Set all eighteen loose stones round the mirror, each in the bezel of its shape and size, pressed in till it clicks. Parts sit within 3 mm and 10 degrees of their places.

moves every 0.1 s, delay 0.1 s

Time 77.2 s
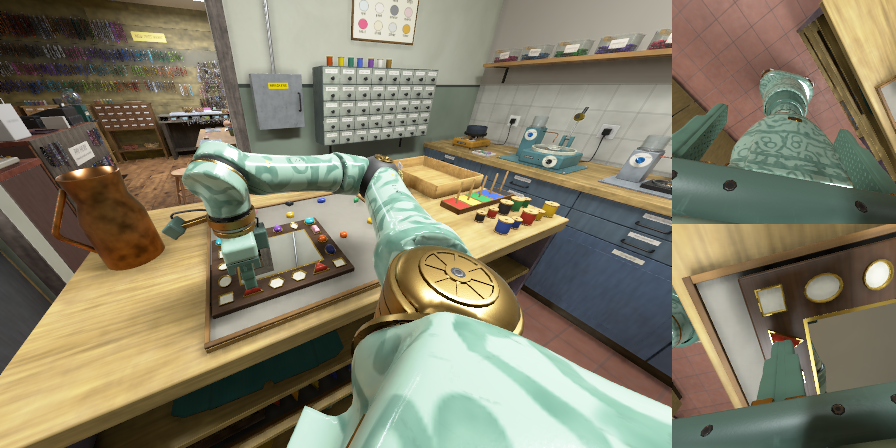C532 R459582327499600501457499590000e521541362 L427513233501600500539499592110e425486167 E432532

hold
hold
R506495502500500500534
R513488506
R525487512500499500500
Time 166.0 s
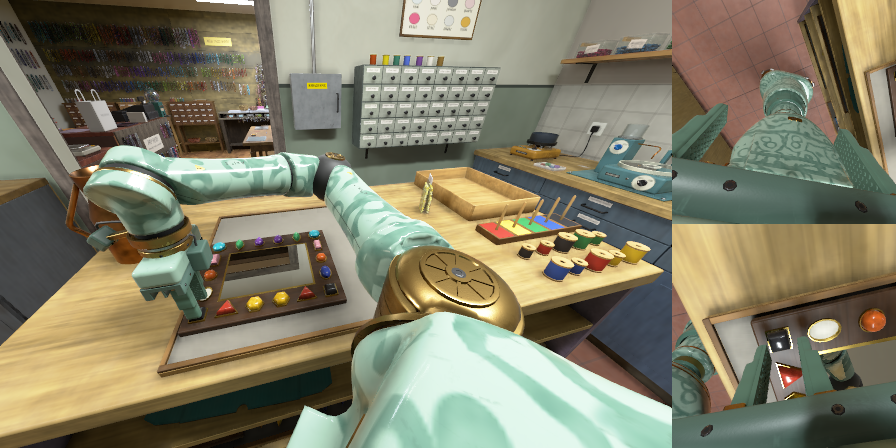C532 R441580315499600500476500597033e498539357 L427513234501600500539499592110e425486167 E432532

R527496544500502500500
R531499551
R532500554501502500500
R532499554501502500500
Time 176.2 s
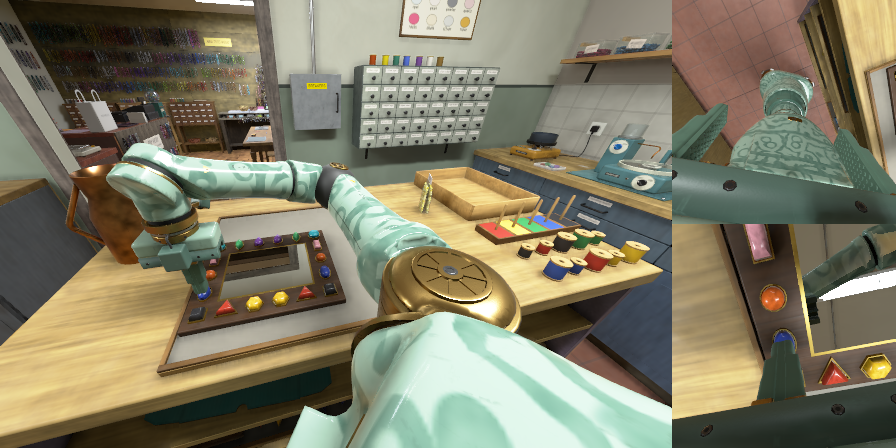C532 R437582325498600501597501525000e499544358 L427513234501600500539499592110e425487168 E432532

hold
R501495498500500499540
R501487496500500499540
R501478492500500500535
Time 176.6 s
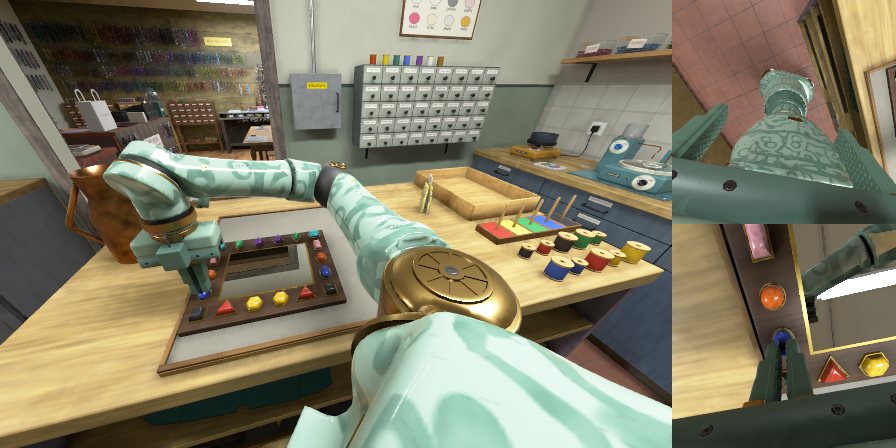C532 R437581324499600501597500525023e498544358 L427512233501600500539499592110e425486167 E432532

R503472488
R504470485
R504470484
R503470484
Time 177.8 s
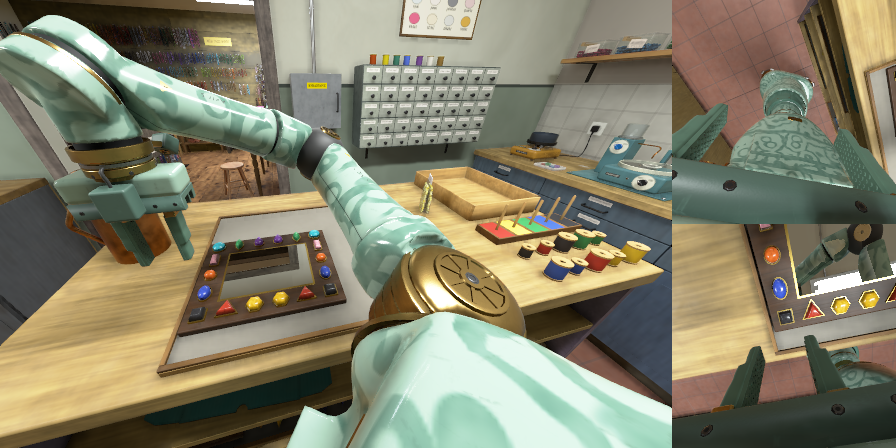C532 R439554313499600500597501525042e492527353 L427512234501600500539499592110e425486167 E432532

hold
hold
hold
hold
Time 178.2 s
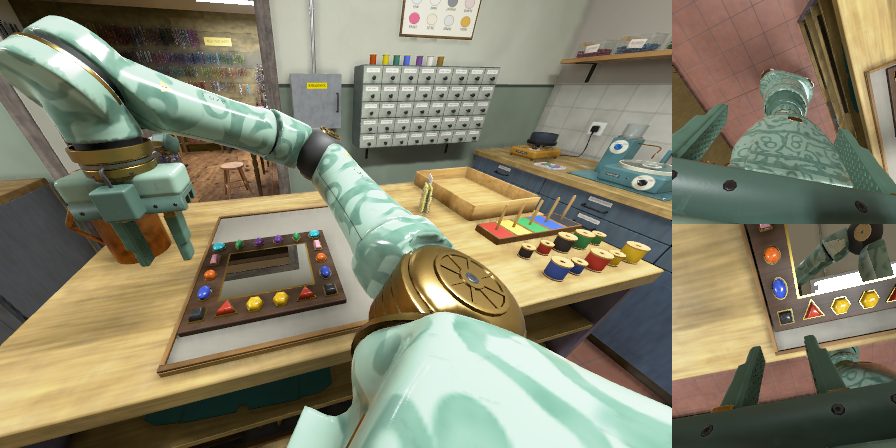C532 R439554313499600500597501525042e492527353 L427512234501600500539499592110e425486167 E432532

hold
hold
hold
hold
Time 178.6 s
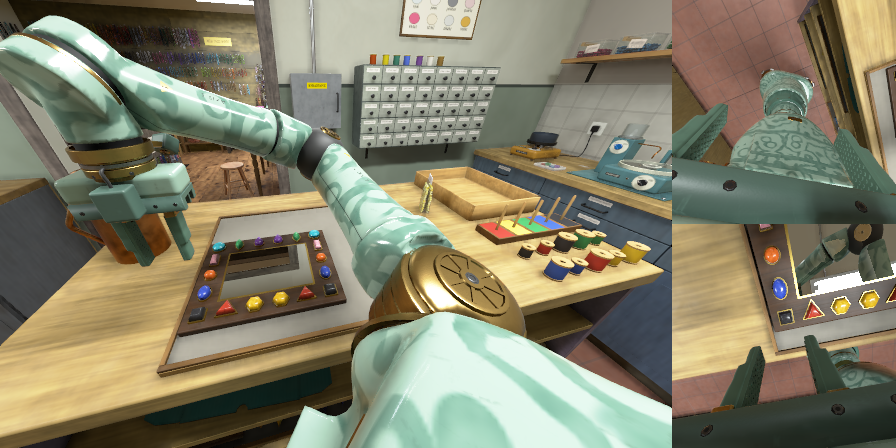C532 R439554313499600500597501525042e492527353 L427512233501600500539499592110e425486167 E432532

done
